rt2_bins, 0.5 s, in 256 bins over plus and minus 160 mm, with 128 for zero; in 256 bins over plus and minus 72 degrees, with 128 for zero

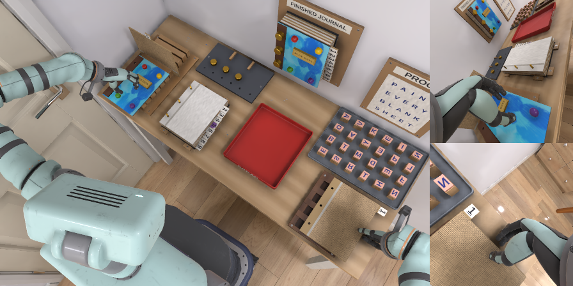R 409 -418 27, 5 71 -70, -4 -70 -71, 23, tips 13 23 105, 20 59 105, 6 56 105. L 414 422 119, 0 0 -100, -83 55 0, 38, tips 12 -14 104, 20 -65 106, 5 -65 105. Base. Camera 163 -223 1029, 24 29 -92, 54 -83 -12

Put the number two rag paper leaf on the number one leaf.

0 128 127 137 127 128 128 191 128 128 128 128 126 128 128 127 128 128 128 128 128 128 128 135 128 128 128 128 128 128 128 128 128 128 128 128
